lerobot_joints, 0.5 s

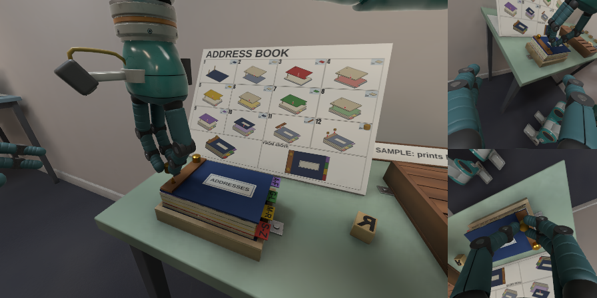R joints 94 14 -65 87 77 -97 37, 400 111 104, 1 1 -100, 61 79 1, 5, tips 0 -12 145, 12 10 146, -12 11 146. L joints 1 27 36 122 -87 87 -126, 362 315 106, 52 -73 -44, -71 -66 26, 126, tips 0 75 145, 12 -74 147, -12 -74 147. Torso joints 456. Base. Head 6 27. Camera 197 10 231, 89 10 -45, 11 -99 0
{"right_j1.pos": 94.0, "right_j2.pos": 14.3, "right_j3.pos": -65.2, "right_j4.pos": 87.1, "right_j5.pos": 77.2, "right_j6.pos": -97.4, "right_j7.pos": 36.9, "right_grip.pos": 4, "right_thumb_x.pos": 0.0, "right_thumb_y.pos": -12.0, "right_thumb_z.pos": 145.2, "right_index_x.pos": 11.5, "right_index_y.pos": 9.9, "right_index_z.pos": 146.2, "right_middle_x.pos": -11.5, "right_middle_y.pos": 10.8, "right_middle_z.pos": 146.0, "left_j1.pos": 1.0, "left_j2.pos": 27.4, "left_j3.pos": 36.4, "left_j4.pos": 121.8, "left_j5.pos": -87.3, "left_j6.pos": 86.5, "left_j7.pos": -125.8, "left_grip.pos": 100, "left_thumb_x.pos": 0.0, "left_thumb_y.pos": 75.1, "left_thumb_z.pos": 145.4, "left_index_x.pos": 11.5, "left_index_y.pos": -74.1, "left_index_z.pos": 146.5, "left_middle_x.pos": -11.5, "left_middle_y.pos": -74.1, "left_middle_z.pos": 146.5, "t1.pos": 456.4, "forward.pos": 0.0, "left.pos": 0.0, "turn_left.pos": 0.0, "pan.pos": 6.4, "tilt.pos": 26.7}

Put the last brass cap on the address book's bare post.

{"right_j1.pos": 92.4, "right_j2.pos": 14.0, "right_j3.pos": -66.4, "right_j4.pos": 86.6, "right_j5.pos": 75.7, "right_j6.pos": -95.9, "right_j7.pos": 36.5, "right_grip.pos": 0, "right_thumb_x.pos": 0.0, "right_thumb_y.pos": -3.6, "right_thumb_z.pos": 141.9, "right_index_x.pos": 11.5, "right_index_y.pos": 3.5, "right_index_z.pos": 143.8, "right_middle_x.pos": -11.5, "right_middle_y.pos": 4.1, "right_middle_z.pos": 143.3, "left_j1.pos": 1.0, "left_j2.pos": 27.4, "left_j3.pos": 36.4, "left_j4.pos": 121.8, "left_j5.pos": -87.3, "left_j6.pos": 86.5, "left_j7.pos": -125.8, "left_grip.pos": 100, "left_thumb_x.pos": 0.0, "left_thumb_y.pos": 75.2, "left_thumb_z.pos": 145.4, "left_index_x.pos": 11.5, "left_index_y.pos": -74.1, "left_index_z.pos": 146.5, "left_middle_x.pos": -11.5, "left_middle_y.pos": -74.1, "left_middle_z.pos": 146.5, "t1.pos": 456.4, "forward.pos": -0.2, "left.pos": -0.1, "turn_left.pos": 0.0, "pan.pos": 6.4, "tilt.pos": 26.7}
